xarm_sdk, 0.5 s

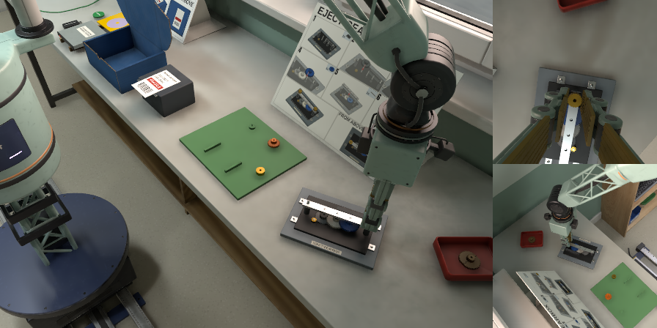R 824 516 81, 0 0 -100, 46 -89 0, 20. Camera 1051 0 757, -53 44 -72, 64 77 0
arm.set_servo_cartesian([824.0, 515.8, 80.7, -180.0, -0.2, 27.1])
arm.set_gripper_position(98)

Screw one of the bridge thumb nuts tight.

arm.set_servo_cartesian([823.2, 516.5, 80.6, -179.8, 0.2, -19.1])
arm.set_gripper_position(71)
